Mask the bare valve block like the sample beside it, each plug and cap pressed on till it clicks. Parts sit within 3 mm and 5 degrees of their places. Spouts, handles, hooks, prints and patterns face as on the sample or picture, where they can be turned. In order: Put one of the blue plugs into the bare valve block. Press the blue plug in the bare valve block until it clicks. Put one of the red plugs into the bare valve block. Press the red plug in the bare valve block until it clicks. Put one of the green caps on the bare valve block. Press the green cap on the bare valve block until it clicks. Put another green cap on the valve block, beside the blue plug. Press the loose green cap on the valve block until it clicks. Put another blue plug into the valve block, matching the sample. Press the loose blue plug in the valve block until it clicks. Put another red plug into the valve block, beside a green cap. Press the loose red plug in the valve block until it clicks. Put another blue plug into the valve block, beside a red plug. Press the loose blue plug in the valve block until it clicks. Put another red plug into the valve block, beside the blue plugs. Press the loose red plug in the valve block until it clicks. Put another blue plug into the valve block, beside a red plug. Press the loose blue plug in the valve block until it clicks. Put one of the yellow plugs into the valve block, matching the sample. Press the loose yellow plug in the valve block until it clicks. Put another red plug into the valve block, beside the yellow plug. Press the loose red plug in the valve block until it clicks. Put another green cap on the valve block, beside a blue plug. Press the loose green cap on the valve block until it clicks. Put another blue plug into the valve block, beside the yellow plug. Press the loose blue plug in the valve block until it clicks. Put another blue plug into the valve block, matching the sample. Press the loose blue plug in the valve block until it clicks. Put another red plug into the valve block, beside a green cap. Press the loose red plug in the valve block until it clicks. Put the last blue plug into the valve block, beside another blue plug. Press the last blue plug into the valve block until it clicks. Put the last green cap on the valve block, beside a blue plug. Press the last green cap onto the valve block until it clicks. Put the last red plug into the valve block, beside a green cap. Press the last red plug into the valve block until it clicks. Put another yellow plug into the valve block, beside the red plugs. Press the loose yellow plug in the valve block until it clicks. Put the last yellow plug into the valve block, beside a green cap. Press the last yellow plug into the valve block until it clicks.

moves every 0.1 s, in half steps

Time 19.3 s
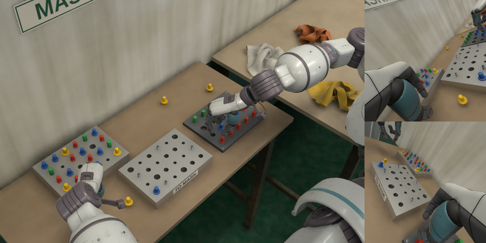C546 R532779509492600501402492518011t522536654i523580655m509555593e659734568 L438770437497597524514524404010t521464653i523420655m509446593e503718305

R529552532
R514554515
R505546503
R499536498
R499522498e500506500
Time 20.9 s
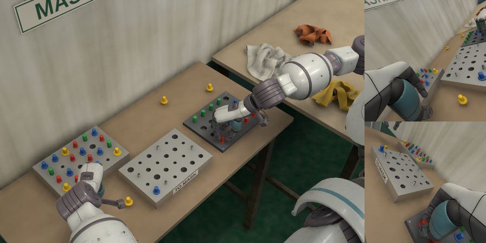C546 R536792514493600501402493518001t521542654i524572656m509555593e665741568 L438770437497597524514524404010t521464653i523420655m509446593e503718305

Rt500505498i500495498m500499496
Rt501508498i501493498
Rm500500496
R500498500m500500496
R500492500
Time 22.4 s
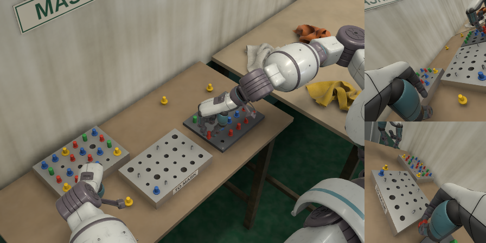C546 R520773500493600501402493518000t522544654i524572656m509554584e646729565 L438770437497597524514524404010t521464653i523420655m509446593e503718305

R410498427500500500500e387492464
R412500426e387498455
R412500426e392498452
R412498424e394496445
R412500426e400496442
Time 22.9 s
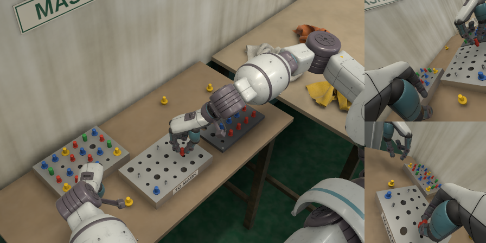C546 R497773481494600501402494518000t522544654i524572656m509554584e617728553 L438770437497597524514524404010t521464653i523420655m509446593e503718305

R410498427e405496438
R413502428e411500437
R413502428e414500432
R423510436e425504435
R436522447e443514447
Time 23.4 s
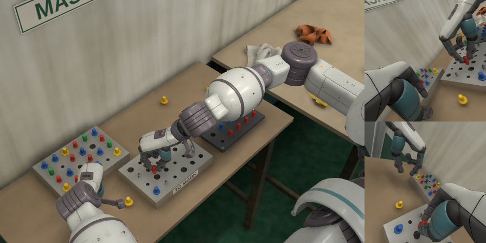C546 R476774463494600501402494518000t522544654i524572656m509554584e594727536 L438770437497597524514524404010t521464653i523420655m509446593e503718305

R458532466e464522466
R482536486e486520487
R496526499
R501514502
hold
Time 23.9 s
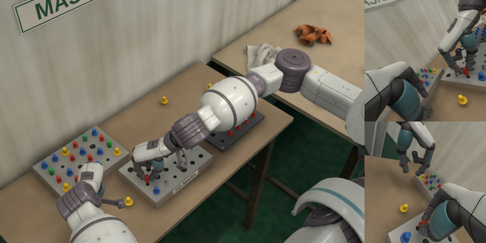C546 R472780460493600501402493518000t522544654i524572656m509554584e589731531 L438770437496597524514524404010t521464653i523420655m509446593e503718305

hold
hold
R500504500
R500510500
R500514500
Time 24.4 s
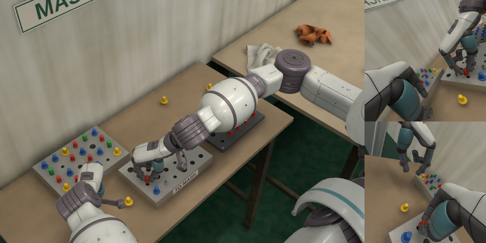C546 R472782460493600501402493518000t522544654i524572656m509554584e589731532 L438770437497597524514524404010t521464653i523420655m509446593e503718305

R500514500
R500514500
R502514499
R500510500
R500504500
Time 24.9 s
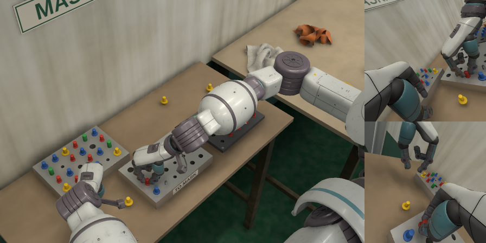C546 R472785460493600501402493518000t522544654i524572656m509554584e589734532 L438770437497597524514524404010t521464653i523420655m509446593e503718305

hold
hold
Rt501505499i501494499
Rt500502500i500498500
Rt500499500i500501500
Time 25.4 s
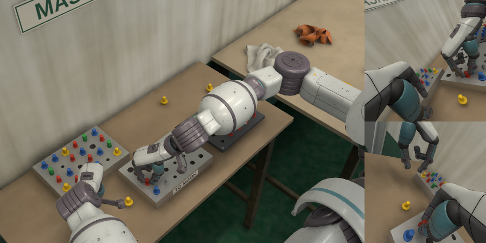C546 R472785460493600501402493518000t522543654i524572656m509554584e589734532 L438770437497597524514524404010t521464653i523420655m509446593e503718305

hold
Ri500501499
Rt500499500i500501500
Rt500497500i499503500
Rt500493499i499507499m500500503
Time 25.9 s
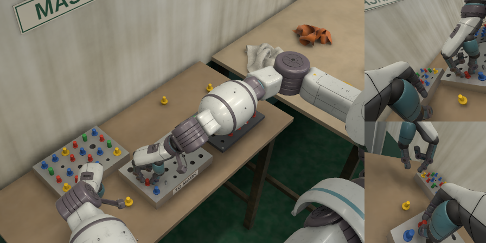C546 R472785460493600501402493518004t521540654i524575656m509554584e589734532 L438770437497597524514524404010t521464653i523420655m509446593e503718305

Rm500499504
Rt500496499m500498505
Rt500499500i500502500m500499504
Rm500500503
R500498500m500501502
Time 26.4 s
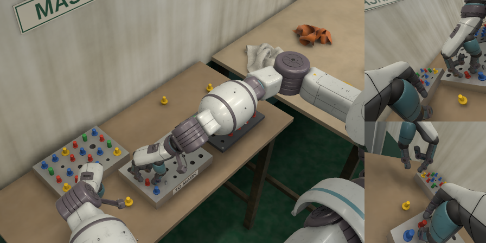C546 R472785460493600501402493518011t521536653i523581655m509553590e589734532 L438770437497597524514524404010t521464653i523420655m509446593e503718305

R498478501501500504500t500501500i500499500m500501502
R494460502502500508500m500501502
R482464503503500510500m500501502
R472486503503500510500e494492493
R476508502
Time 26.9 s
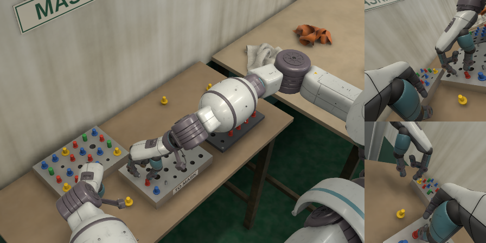C546 R468779460487599502403487518010t521536653i523580655m509554592e588731531 L438770437496597524514524404010t521464653i523420655m509446593e503718305

R488522501
R501530502
R505538503
R503538503t500497501
R497532503t500494502
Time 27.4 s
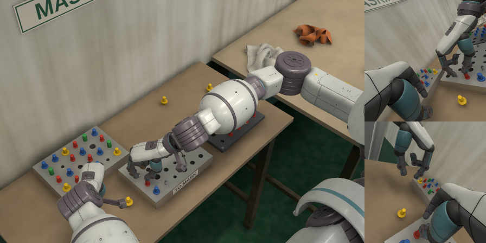C546 R468780460486599502403486518004t522543651i523580655m509554592e588733531 L439770436496597524514524404010t521464653i523420655m509446593e503718305

R491510504t500491503
R488488503t500490503e497486497
R492486502t500490503e502484501
Rt500495501
Rt500501500
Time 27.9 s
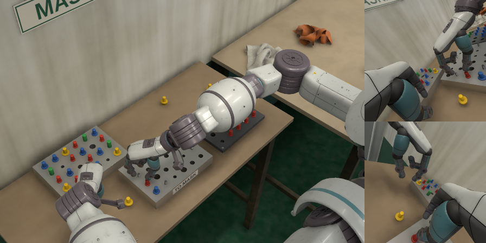C546 R467778460487599502403486518014t521532654i523580655m509554592e588731531 L438770437497597524514524404010t521464653i523420655m509446593e503718305

Rt500504499
R501498504
R507490517
R519482534
R535486561499500498500
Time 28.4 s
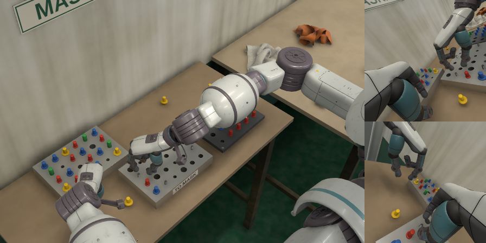C546 R469776465486599503403486518011t522536654i523580655m509554592e590730533 L438770436497597524514524404010t521464653i523420655m509446593e503718305

R549494582e560498556
R554500595e575498565
R555500597499500496500e576500561
R554500595e577502556
R554500593499500496500e578502552
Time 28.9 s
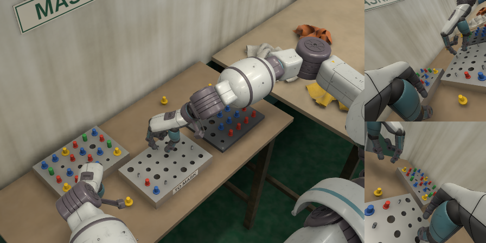C546 R483776489488599502402488518011t521536653i523580655m509554592e608730548 L438770437497597524514524404010t521464653i523420655m509446593e503718305

R554502593499500496500e579504549
R554502595e580502545
R554502595499500496500e581500541
R554498595e582496536
R554500593499500496500
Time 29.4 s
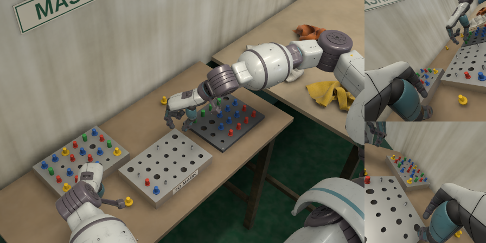C546 R497776513490600502402490518011t521536653i523580655m509554592e629731560 L438770437497597524514524404010t521464653i523420655m509446593e503718305

R554502593
R552510594499500496500
R548518589e570508521
R540534572e558512516
R530548552499500498500
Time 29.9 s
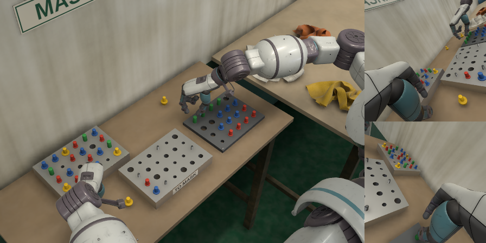C546 R510781535492600501402492518011t521536653i523580655m509554592e648733566 L438770437497597524514524404010t521464653i523420655m509446593e503718305

R517556526
R505552511
R500542500
R499530498
R499514498
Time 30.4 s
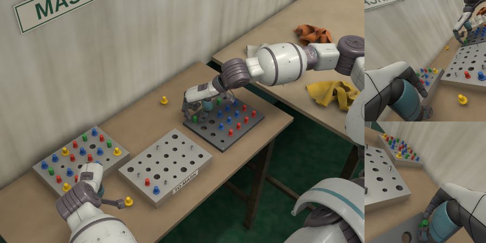C546 R511792537493600501402493518011t521536653i523580655m509554592e651740566 L438770437497597524514524404010t521464653i523420655m509446593e503718305

hold
R500500500
hold
Rt500502500i500499500
Rt500506500i500496500
hold
Rt500505500i501495500
Rt500505500i501495500
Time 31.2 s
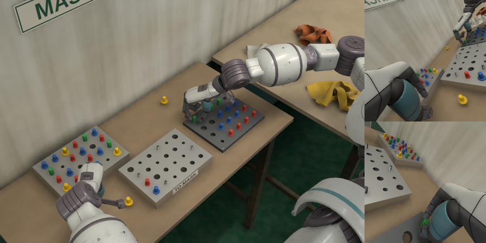C546 R511792537493600501402493518003t522541654i524575655m509554592e651741566 L438770437497597524514524404010t521464653i523420655m509446593e503718305

Rt500503500
Rt500501499i500499500
Rt500505498i500497499m500500499
Ri500496498m500499496
Rt500506499i500495499
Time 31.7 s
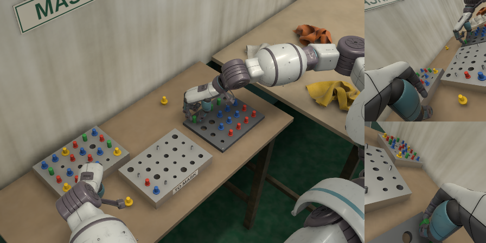C546 R511792537493600501402493518001t521543653i524574655m509554590e651741566 L438770437497597524514524404010t521464653i523420655m509446593e503718305

Rt501505499m500500496
R500494500m500500496
R500490500m500500496
R500482500e498482501
R500474500m500501497
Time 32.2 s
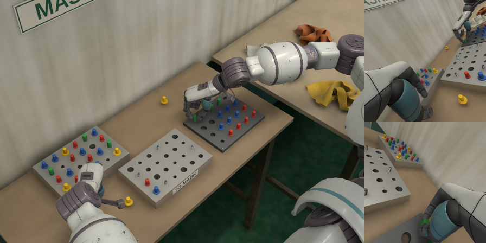C546 R511789537493600501402493518000t521543653i524574655m509554585e651739566 L438770437497597524514524404010t521464653i523420655m509446593e503718305

R500460500
R497452497
R484446479
R469446454499500498500
R452462428e431470481
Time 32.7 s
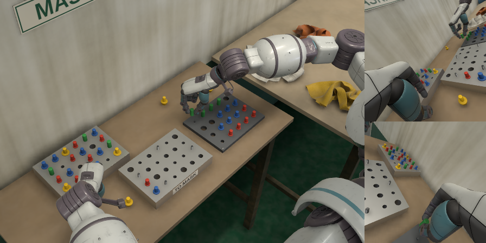C546 R507777531493600501402493518001t521543653i524574655m509555583e647733565 L438770437496597524514524404010t521464653i523420655m509446593e503718305

R442482412e417478474
R436496405e411488470
R438500407e410494466
R438500407e414494463
R438500407e415494458
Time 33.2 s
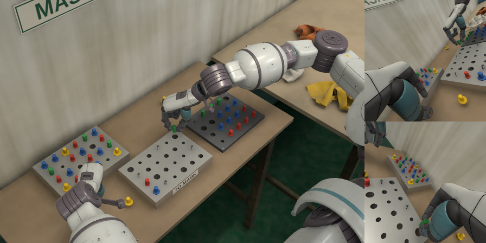C546 R491776507494600501402494518001t521543653i524574655m509555583e625730558 L438770437497597524514524404010t521464653i523420655m509446593e503718305

R438500405e413494453
R438500405e414494448
R438500405e417494445
R438498405501500502500e418496441
R440500406e419498437
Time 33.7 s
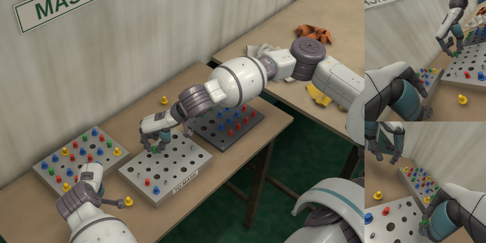C546 R475776483494600501402494518001t521543653i524574655m509555583e602728544 L438770437497597524514524404010t521464653i523420655m509446593e503718305

R442500412e428498438
R448500423e437498442
R458502437e452500453
R476512463
R490522486
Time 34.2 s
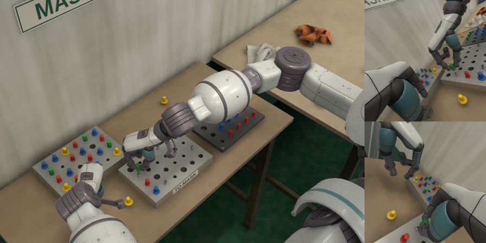C546 R464777467494600501402494518001t521543653i524574655m509555583e588728530 L438770436497597524514524404010t521464653i523420655m509446593e503718305

R498518501
hold
hold
hold
R501506498499500504500
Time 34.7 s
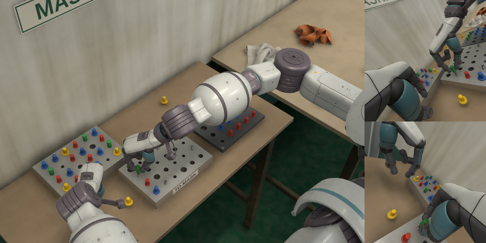C546 R464779467493600501402493518001t521543653i524574655m509555583e588729530 L438770437497597524514524404010t521464653i523420655m509446593e503718305

R501510498500500508500
R502514499
R502512499
R500512500
R499510498
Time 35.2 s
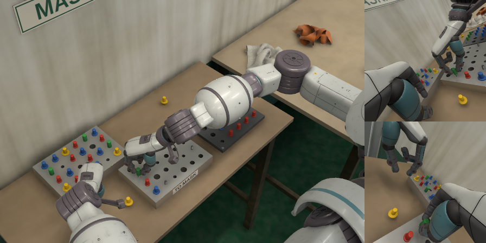C546 R464782467490599501402490518001t521543653i524574655m509555583e589732532 L438770437497597524514524404010t521464653i523420655m509446593e503718305

R500508500
hold
R500500500
hold
hold
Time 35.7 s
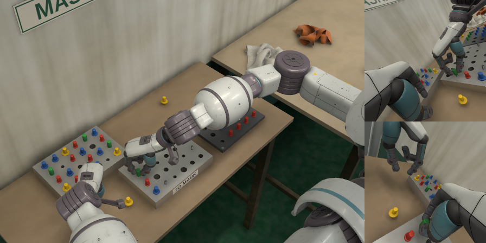C546 R464783466490599501402490518001t521543653i524574655m509555583e588733531 L438770437497597524514524404010t521464653i523420655m509446593e503718305

hold
R500506500t501502499i500497499
R500510500t500501500i500499500
R500512500t500499500i500501500
R500510500
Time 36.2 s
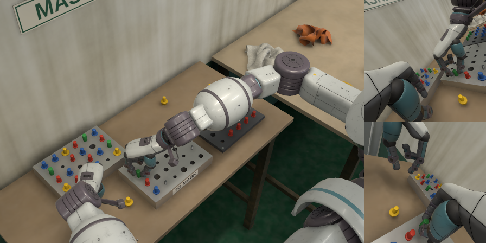C546 R464784466490599501402490518003t521542653i524575656m509555583e588734531 L438770437497597524514524404010t521464653i523420655m509446593e503718305

Rt500499500i500501500
Rt500499500i500502500
Rt500495500i499506500m500500501
Rt500495500m500500503
Ri499504500m500501504
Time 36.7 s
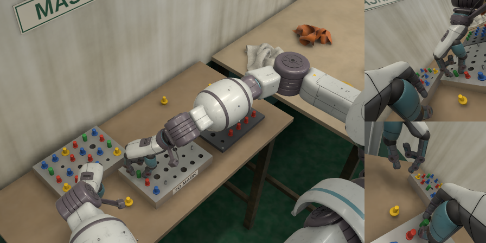C546 R464785466490599501402490518010t521537653i523580655m509555585e588734532 L438770437497597524514524404010t521464653i523420655m509446593e503718305

Rm500502505
Rm500501504
R500496500t501500500
R498472501501500502500i500499500m500500502e500480500
R492452502501500504500m500500502e499468498
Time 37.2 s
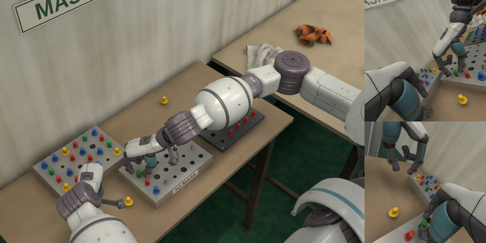C546 R464782467489599501402489518011t521536653i523580655m509556590e588733532 L438770437497597524514524404010t521464653i523420655m509446593e503718305

R480456503502500506500
R470482506m500499501
R476512504501500502500m500499501
R489526505
R500532500m500499501
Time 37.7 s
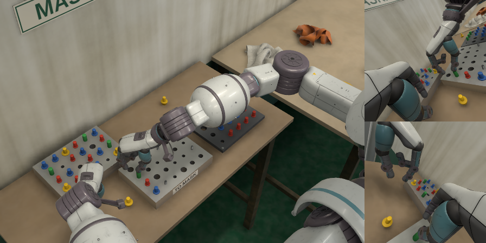C546 R460779467487599502403487518010t521537653i523580655m509555592e587731530 L438770437496597524514524404010t521464653i523420655m509446593e503718305

R502536501i500500499
R501538502
R495532503t500495501
R491512504e500496500
R489490505t501492502
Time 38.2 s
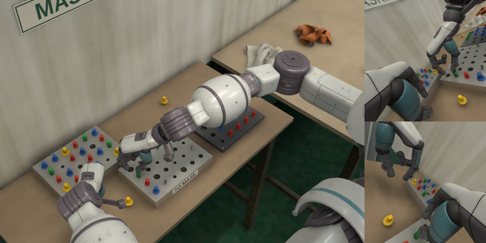C546 R460779467487599501402487518008t521538652i523580654m509554593e587731530 L438770437496597524514524404010t521464653i523420655m509446593e503718305

R490486503t501493502
Rt500497501
Rt500501500
hold
R503500503t500503499
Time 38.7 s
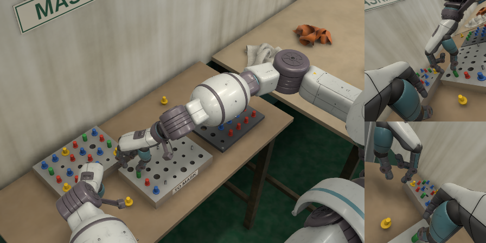C546 R459777468486599502403486518012t522535654i523580654m509554593e587730529 L438770437496597524514524404010t521464653i523420655m509446593e503718305

R510492516
R523482531
R543484555e545488546
R559494575499500498500e561492558
R565500588e576498567
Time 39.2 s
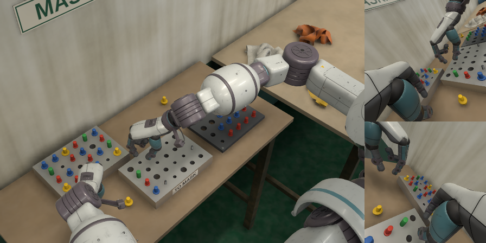C546 R469775480487599502403487518010t522537653i523580654m509554593e595729538 L438770437497597524514524404010t521464653i523420655m509446593e503718305

R565500588499500496500e577504562
R566500586e577504558
R566498586499500496500e581502555
R566500586e582500551
R567500588499500496500e583502546
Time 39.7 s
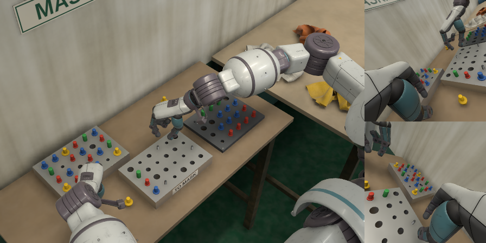C546 R486775502488599502402488518010t522537653i523580654m509554593e616729553 L438770437497597524514524404010t521464653i523420655m509446593e503718305

R567500588e584500542
R566502586499500496500e584498538
R564502586499500496500
R564500586499500496500
R566502586e584504527
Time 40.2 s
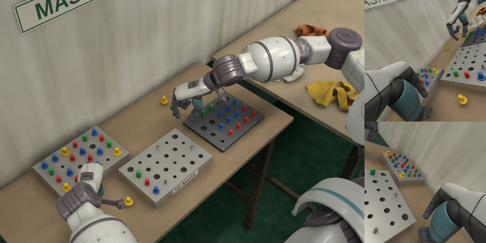C546 R503775525490600501402490518010t522537653i523580654m509554593e638730563 L438770437497597524514524404010t521464653i523420655m509446593e503718305

R566504584499500496500e583500524
R563510583e577504519
R558522578499500496500e570514515
R548540564e559522511
R535552547e543526507
